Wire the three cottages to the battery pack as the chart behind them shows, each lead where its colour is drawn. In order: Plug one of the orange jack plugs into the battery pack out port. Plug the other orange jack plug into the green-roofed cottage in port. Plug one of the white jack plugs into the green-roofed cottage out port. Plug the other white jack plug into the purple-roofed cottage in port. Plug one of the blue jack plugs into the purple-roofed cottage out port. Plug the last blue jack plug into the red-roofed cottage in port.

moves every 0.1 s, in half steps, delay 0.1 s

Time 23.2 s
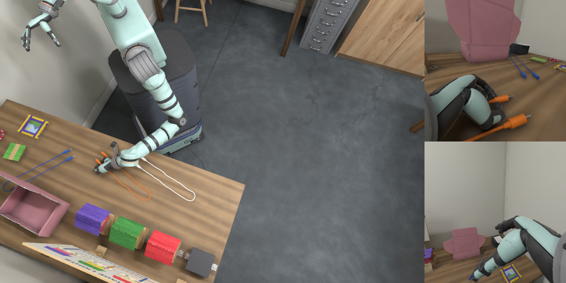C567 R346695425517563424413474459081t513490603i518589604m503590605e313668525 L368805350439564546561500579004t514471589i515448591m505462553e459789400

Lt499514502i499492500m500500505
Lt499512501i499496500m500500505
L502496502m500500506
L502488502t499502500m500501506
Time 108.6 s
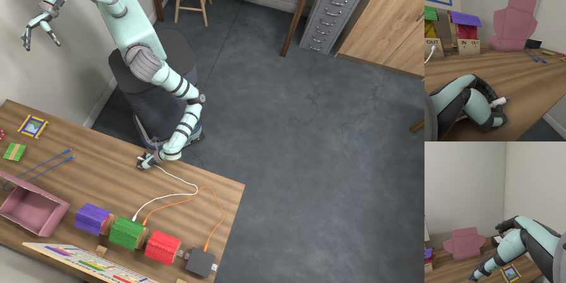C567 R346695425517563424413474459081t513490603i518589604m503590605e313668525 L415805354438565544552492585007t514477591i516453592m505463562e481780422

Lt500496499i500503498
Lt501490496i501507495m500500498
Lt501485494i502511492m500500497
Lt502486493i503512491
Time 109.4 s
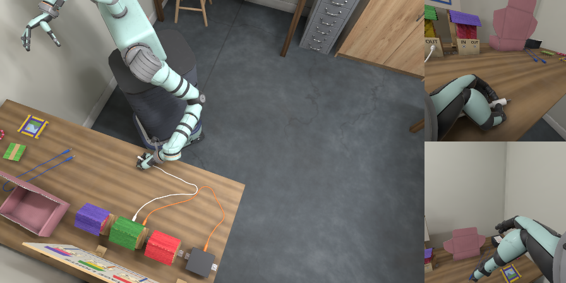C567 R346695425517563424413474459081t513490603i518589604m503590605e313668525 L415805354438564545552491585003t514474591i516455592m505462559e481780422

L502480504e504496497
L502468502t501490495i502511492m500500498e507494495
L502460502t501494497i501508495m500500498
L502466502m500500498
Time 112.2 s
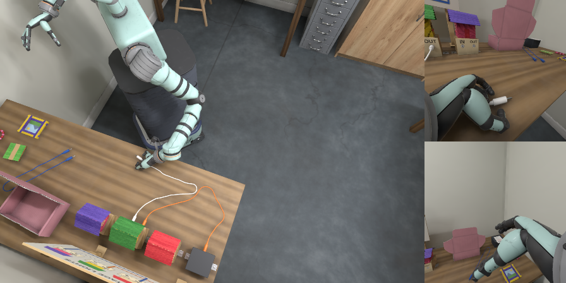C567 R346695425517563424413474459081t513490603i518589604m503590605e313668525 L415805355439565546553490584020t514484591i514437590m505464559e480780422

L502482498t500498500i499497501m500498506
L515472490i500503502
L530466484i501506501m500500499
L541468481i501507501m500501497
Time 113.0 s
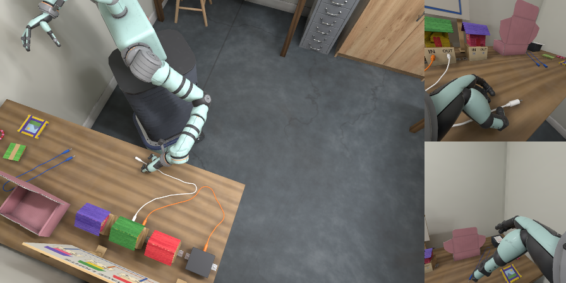C567 R346695425517563424413474459081t513490603i518589604m503590605e313668525 L425796348439564546553490584016t514481591i514440591m505463563e488773416

L504494500
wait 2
L502496502
hold
L500498502
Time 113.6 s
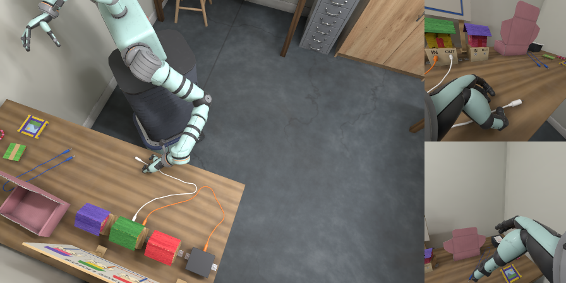C567 R346695425517563424413474459081t513490603i518589604m503590605e313668525 L426796348439564546553490584016t514481591i514440591m505463563e489773416

L491500507498500502500
L481506510496498503500e480522514
L466514514493496505500e467534522
L453518518491496507500
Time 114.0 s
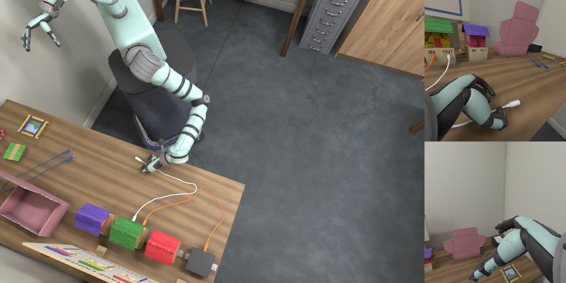C567 R346695425517563424413474459081t513490603i518589604m503590605e313668525 L423797349437564544552492585016t514481591i514440591m505463563e487775417

L457518519489498505500
L466518516492498503500
L476518511
L485516510498500502500e491506507
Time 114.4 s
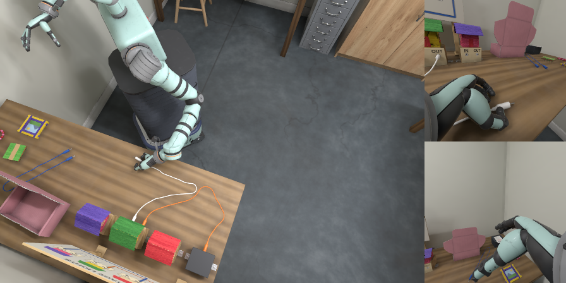C567 R346695425517563424413474459081t513490603i518589604m503590605e313668525 L414802352434564539550499586016t514481591i514440591m505463563e479782423

L491516507e502498504
L495514505e504496500
L500506504
L500504504
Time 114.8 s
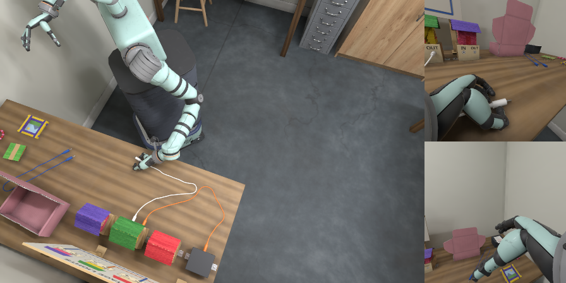C567 R346695425517563424413474459081t513490603i518589604m503590605e313668525 L412805353434564538550501586016t515481590i514440591m505463563e478782424

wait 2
Li499500501
Lt499499501i500502501
Lt500496500i500505500
hold
Lt499496500i500505500
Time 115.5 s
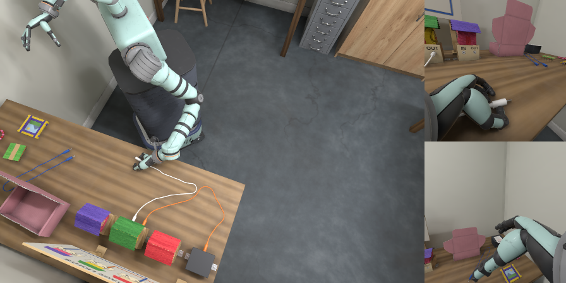C567 R346695425517563424413474459081t513490603i518589604m503590605e313668525 L412805353434564538550501586015t515480591i515441591m505463563e478782424

Lt499497500i500504500
Li500504501
Lt499498500i500504501
Lt499497500i500504501
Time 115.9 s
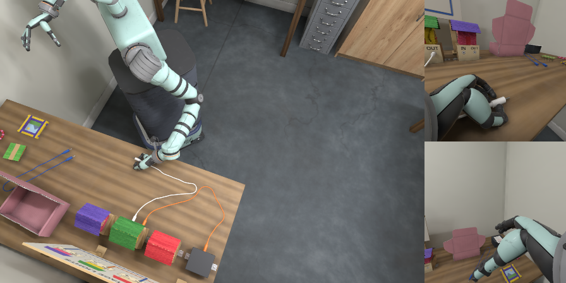C567 R346695425517563424413474459081t513490603i518589604m503590605e313668525 L412805353434565538550501586009t515476591i515446591m505463563e478782424

Lt499497500i500505500
Lt499496500i500505500
Li500505500
Lt499501500i500501500
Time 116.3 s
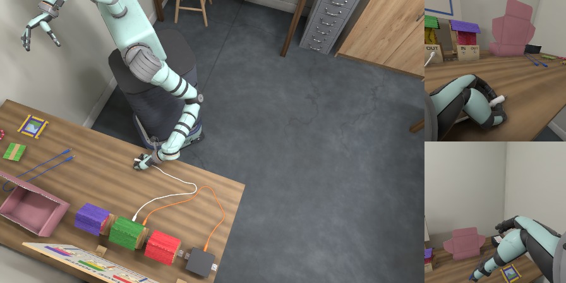C567 R346695425517563424413474459081t513490603i518589604m503590605e313668525 L412805353434564538550501586005t515474591i515450592m505463563e478782424

Lt500496497i501505497m500500499
Lt500490494i502509494m500500497
Lt501486492i503513492
L502498504t501487493
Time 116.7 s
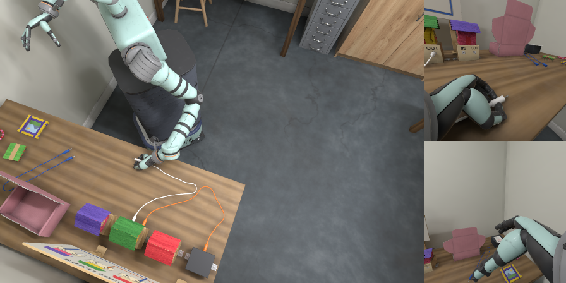C567 R346695425517563424413474459081t513490603i518589604m503590605e313668525 L412806353434565538550501586003t515473590i515452591m505463562e478782424

L502490504t501486493m500500497
L500484502t501486494
L500478502t501490497i502508496m500500497
L502468502t501491497m500500498
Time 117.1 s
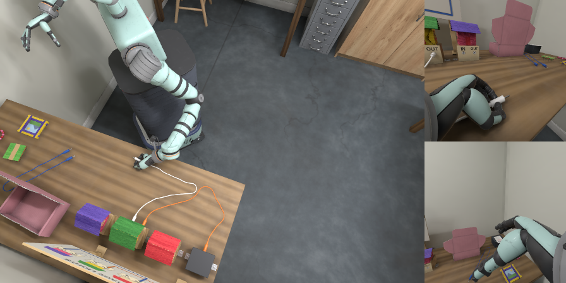C567 R346695425517563424413474459081t513490603i518589604m503590605e313668525 L412804353434565538550500586002t515472589i516453591m505462559e479781424

L502462502m500500498
L502466502i500510494m500500498
L500474502t502493497i500509495m500500498
L500484502t502494497i500508495m500500498
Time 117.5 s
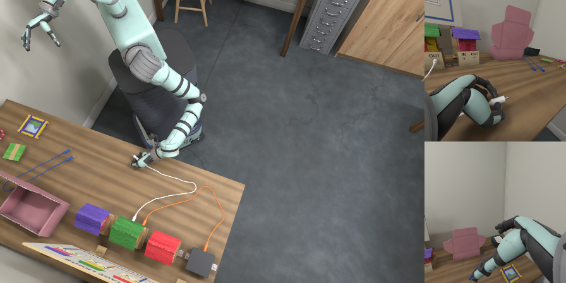C567 R346695425517563424413474459081t513490603i518589604m503590605e313668525 L412798353434565538550500586002t514471590i517452592m505462556e482779422

L502492502t502496498i500506496m500500498
Lm500500498
L502496502t502495498m500500498
hold
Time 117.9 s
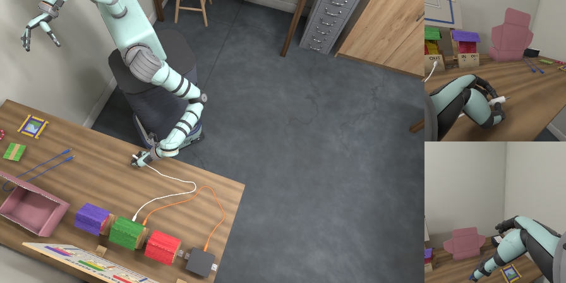C567 R346695425517563424413474459081t513490603i518589604m503590605e313668525 L412796353434564538550500586002t515472590i517453591m505462554e483778422

hold
L500496498500496500500t502492497i501508495
L499496492500490500500t502491496i501509494
L497496488500480498500t502489496i501510494e485512510
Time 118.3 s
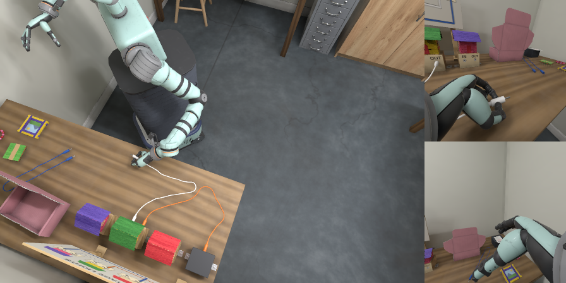C567 R346695425517563424413474459081t513490603i518589604m503590605e313668525 L412796353433564538549500587002t515472590i516453591m505462553e483778422

L496496481500474496500e480516514
L495496477502470496500t502490496
L493496475502466496500t502488494i497512492e487510508
L493494473500464496500t504486492i496513490e491508507
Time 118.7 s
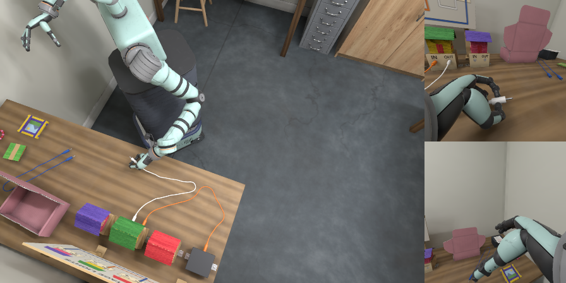C567 R346695425517563424413474459081t513490603i518589604m503590605e313668525 L411796348429565526532498595002t514472591i522454591m505462553e480781424

L493494473500464496500t505483491i498515489e489508505
L493496475500464496500t506482489i502517488e486510500
L493496475500464496500t505480487i504518486e480514498
L493496473500464496500t504478486i505519485e479516493
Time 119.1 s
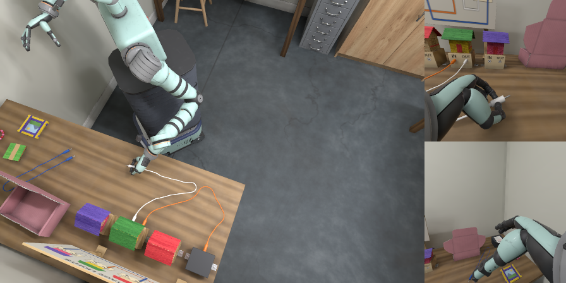C567 R346695425517563424413474459081t513490603i518589604m503590605e313668525 L409795341426567506505496600001t515472590i516453591m505462553e477783424

L491494473500464496500e477516487
L491496473500464496500t502479487e474516485
L491496473500464496500e472516480
L491496473500464496500e471516474
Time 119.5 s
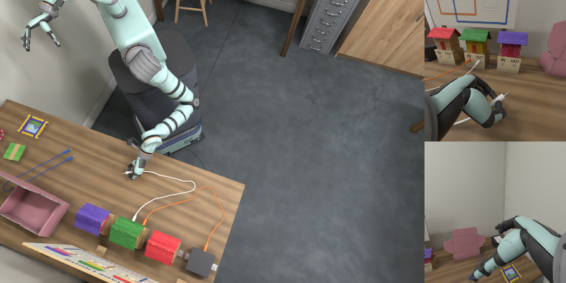C567 R346695425517563424413474459081t513490603i518589604m503590605e313668525 L407795333429569487477495597001t517471590i515453592m505462553e472786422

L491496473500464496500e465518472
L491494473501464494500e453520472
L491494473501464494500e449520470
L491496473500464496500e439522472
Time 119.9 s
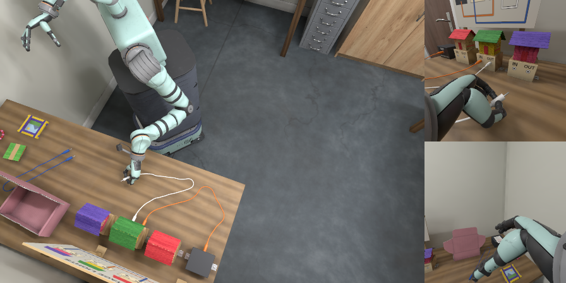C567 R346695425517563424413474459081t513490603i518589604m503590605e313668525 L405795326437571469452496587001t517471590i515453591m505462553e464790416

L491496473500464496500e437518470
L489496472502464496500e440512464
L489496472502464496500e429512467
L489496471501464494500e419510474
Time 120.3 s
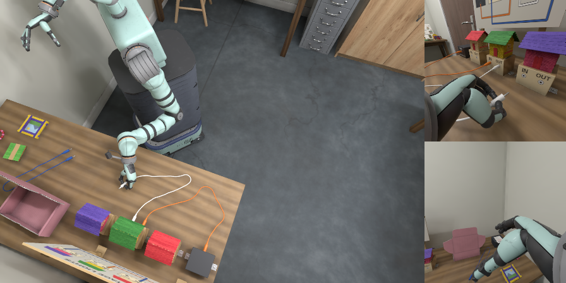C567 R346695425517563424413474459081t513490603i518589604m503590605e313668525 L403795319450573454429496571000t517471590i515453591m505462553e452793409

L489496471501464494500e408508479
L490496469500464496500
L488498468502464496500
L486498466502468496500
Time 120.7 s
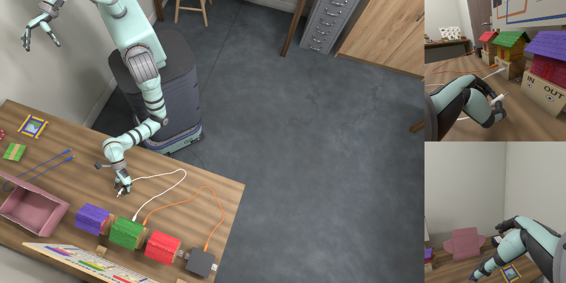C567 R346695425517563424413474459081t513490603i518589604m503590605e313668525 L401795311467575443412498548000t517471590i516453591m505462553e433795403

L486502466500474496500i505520484
L488504466500484498500
L490506469500492498500
L491506473500496500500
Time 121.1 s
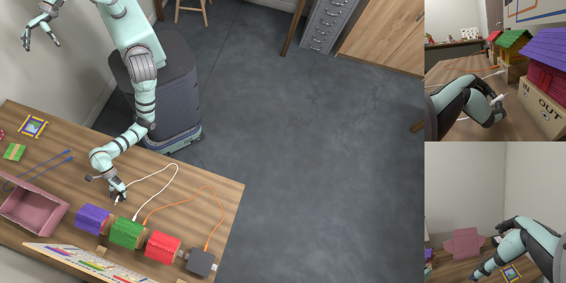C567 R346695425517563424413474459081t513490603i518589604m503590605e313668525 L399796303480576439405500530000t517471590i516453591m505462553e420792396

L494502479
L497500492
L498498498t500483491i504517487
Lt500487493i503514490m500500499
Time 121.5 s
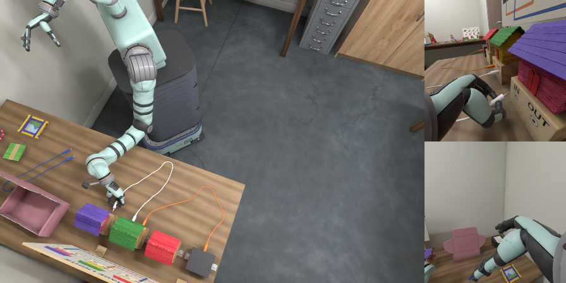C567 R346695425517563424413474459081t513490603i518589604m503590605e313668525 L397797298482577438404500528001t517471590i516453591m505462553e418790393

Lt499492496i502510493
hold
Lt500491496i502511493
hold
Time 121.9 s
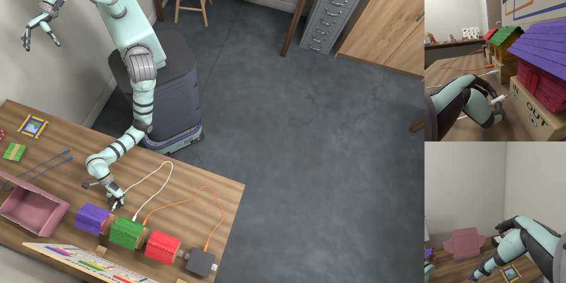C567 R346695425517563424413474459081t513490603i518589604m503590605e313668525 L397797298482577438404500529002t516472590i517453592m505462552e418790392

hold
hold
L502496502502500498500
L502494502506502497500
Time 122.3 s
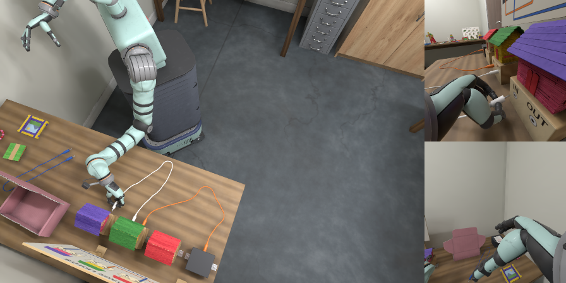C567 R346695425517563424413474459081t513490603i518589604m503590605e313668525 L397797298482577438404500529002t515472590i516454591m505462552e418790392

L500494502513502495500
L500494502519500492500
L502494502523502493500e478484479
L502494502521502492500
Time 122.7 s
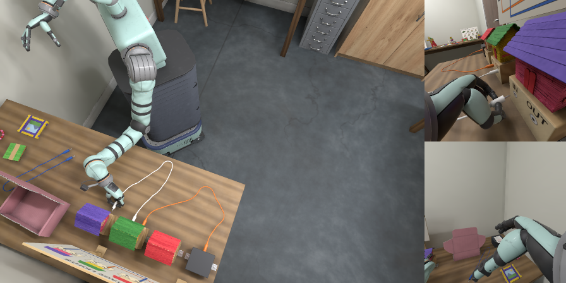C567 R346695425517563424413474459081t513490603i518589604m503590605e313668525 L397797298484583446404501530002t515472590i516454591m505462552e415789390

L500494502515502494500
L500494502508500497500
L502494502504500498500
hold
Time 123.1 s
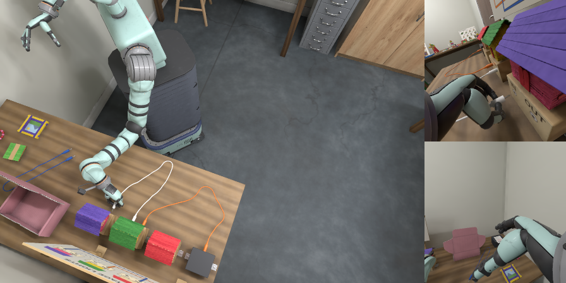C567 R346695425517563424413474459081t513490603i518589604m503590605e313668525 L397797299487589457405501531002t515472590i516454591m505462552e411786387

hold
L500496500498502502500
L500496498496502502500
L500496498492504503500
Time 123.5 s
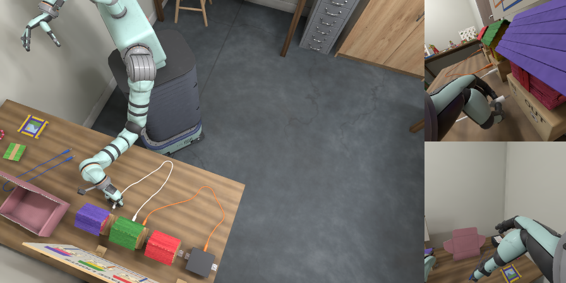C567 R346695425517563424413474459081t513490603i518589604m503590605e313668525 L397797298487589457405501532002t515472590i516454591m505462552e412786387

L498496498489508505500
L498496498492506503500
L500496498494504501500
L500496498
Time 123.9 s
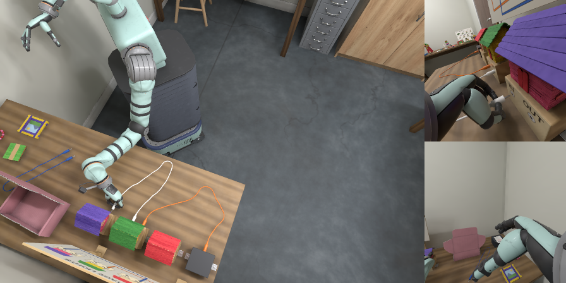C567 R346695425517563424413474459081t513490603i518589604m503590605e313668525 L397797297483586452406501535002t515472590i516454591m505462552e415787388

L498496496
L498496496
L498496496
L498496496
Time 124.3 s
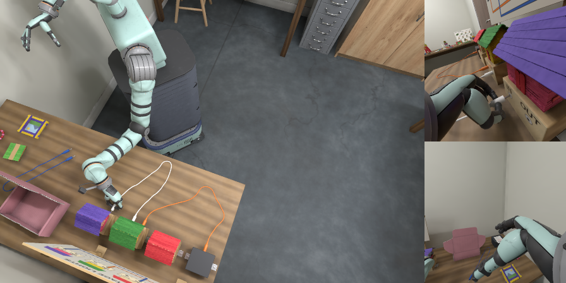C567 R346695425517563424413474459081t513490603i518589604m503590605e313668525 L396797296483586451407502536002t515472590i516454591m505462552e416787387

L498496498
L498496498t503487494i503512492m500500501
Lt503485492i503514490
Lt504483491i504516488
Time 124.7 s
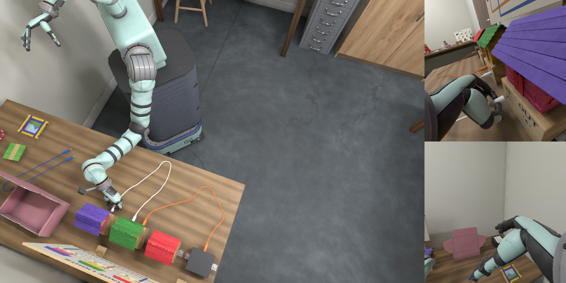C567 R346695425517563424413474459081t513490603i518589604m503590605e313668525 L396797295483586451407501536002t515472590i515453591m505462552e415787387

Lt503481489i504517486
Lt504479488i505519485
Lt504478487i505520484
Lt504480488i505519485
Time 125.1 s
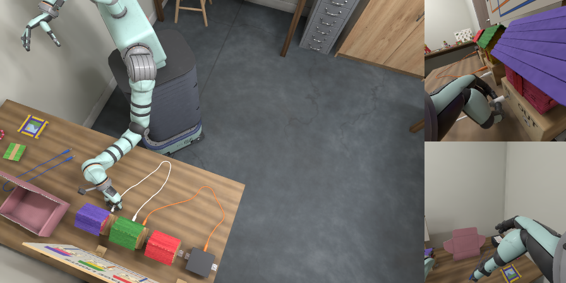C567 R346695425517563424413474459081t513490603i518589604m503590605e313668525 L396797295483586451407501536001t515472590i516453591m505462552e415787387

L498496498t503481489i504518486
L497496494t503483490i504517487
L497496492t503484491i504516488
L497498492t503485492i504515489
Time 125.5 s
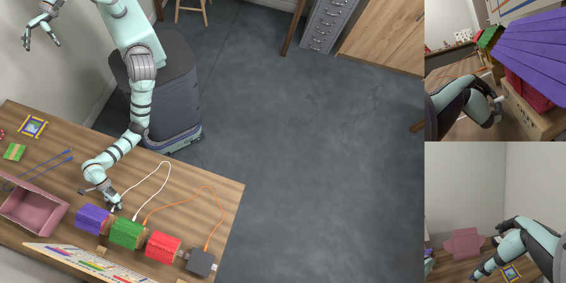C567 R346695425517563424413474459081t513490603i518589604m503590605e313668525 L396797294483586451407501536001t515472590i515453592m505462552e415786386

hold
Lt503489495i503512492
Lt501496499i501504498
Lt500501500i500499500
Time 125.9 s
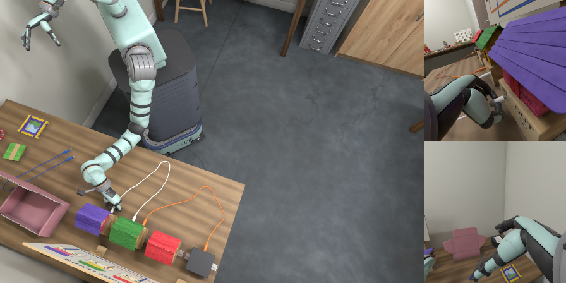C567 R346695425517563424413474459081t513490603i518589604m503590605e313668525 L395797294483586451407502536001t515472590i515453592m505462552e415786385

Lt500502500i500499500
Lt501502500i500498500
Lt501502500i500498500
Lt500505501i499496500
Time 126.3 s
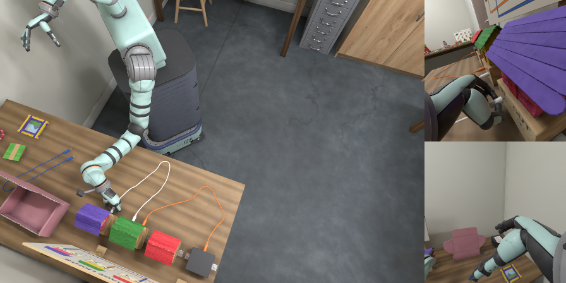C567 R346695425517563424413474459081t513490603i518589604m503590605e313668525 L395797293482586451407502536004t515474590i515451592m505462553e415786385

Lt499504500
Lt499501500i499496500m500501504
Lt500498500m500502506
Lt500498500m500502506
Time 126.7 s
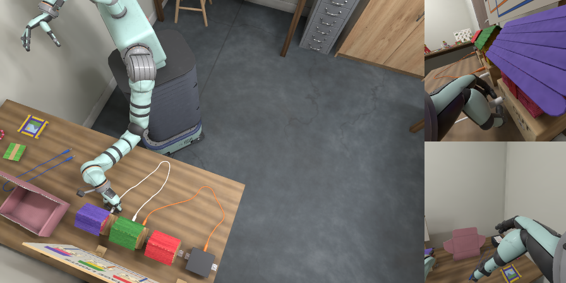C567 R346695425517563424413474459081t513490603i518589604m503590605e313668525 L395797293482586451407501536010t514477591i515447592m505462553e415786385

L502496504496500502500m500500505
L503496508494500503500m500499504
L506498515487498505500
L506498519481498506500m500500502
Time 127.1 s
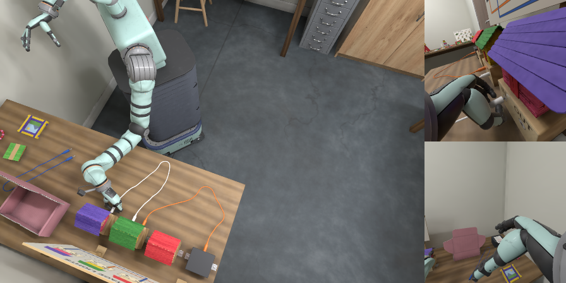C567 R346695425517563424413474459081t513490603i518589604m503590605e313668525 L395797294481584449407501536009t514476591i514445592m505464560e416786386

L508498521479498508500e533518524
L508500519481498508500
L506500513485498506500
L503498508490500503500
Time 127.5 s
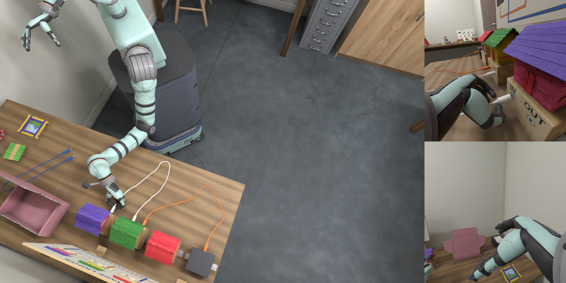C567 R346695425517563424413474459081t513490603i518589604m503590605e313668525 L397797297478575437406501534009t514476591i514445592m505464562e422790392

L501498506
hold
hold
Lt500498500i500503500
Lt500495500i501506500
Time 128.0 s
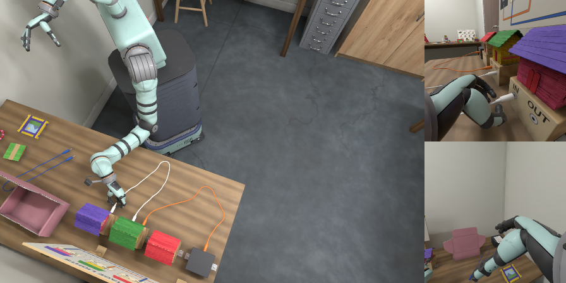C567 R346695425517563424413474459081t513490603i518589604m503590605e313668525 L397798298477572434406502534009t514476591i514445592m505464562e424791394

Lt500496500
Li501506500
Lt500499500i500506500
Lt500499500i500506500
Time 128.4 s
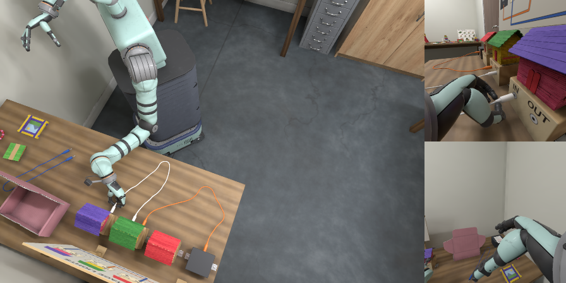C567 R346695425517563424413474459081t513490603i518589604m503590605e313668525 L397798298477572434406502534002t514472591i515451592m505464562e424791394

Lt500497500i501506499
Lt501498499i501503498
Lt501492495i502509494m500500498
Lt502486492i503513490m500500497
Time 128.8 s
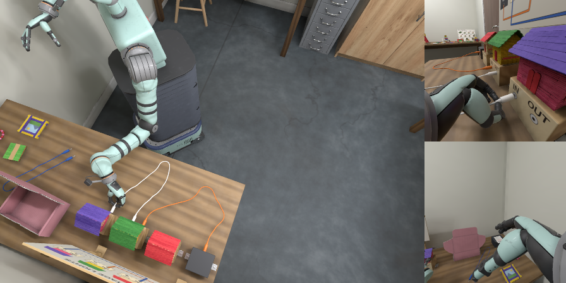C567 R346695425517563424413474459081t513490603i518589604m503590605e313668525 L397797298477572434406502534000t515471591i516456593m505464562e424791394

Lt502485492i503514490
L500494500m500500497
L498494496
L499496494t502487493i503513491m500500497
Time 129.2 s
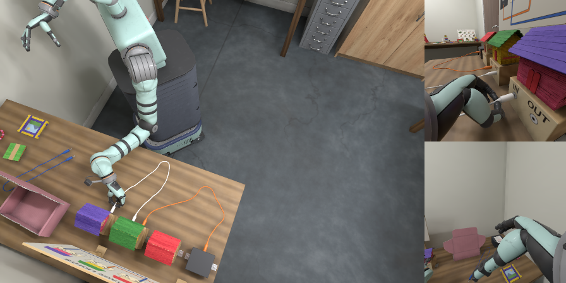C567 R346695425517563424413474459081t513490603i518589604m503590605e313668525 L397797298477572434406502534000t515470590i516457592m505463559e424791393

L497498492t502486492i503514490
L495498489m500500497
L495496487
L494496485m500500498
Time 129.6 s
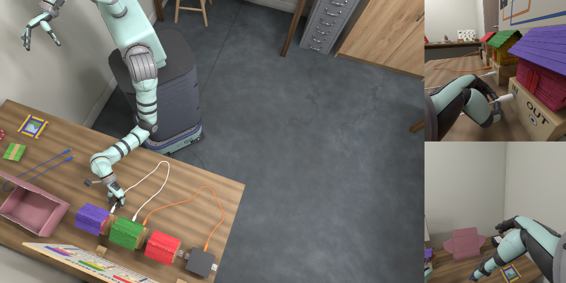C567 R346695426517562424413474459081t513490603i518589604m503590605e313668525 L397797297478572434406502534000t514469590i516457591m505463556e424791393

L494498485
L495496487m500499498
L494496487
L495496491
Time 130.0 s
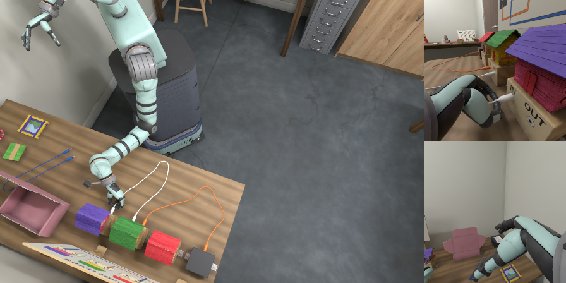C567 R346695426517562424413474459081t513490603i518589604m503590605e313668525 L397797296478572434406502534000t514469590i516457591m506463554e423791392

L497496496500500502500
L498496498
L500496500
hold
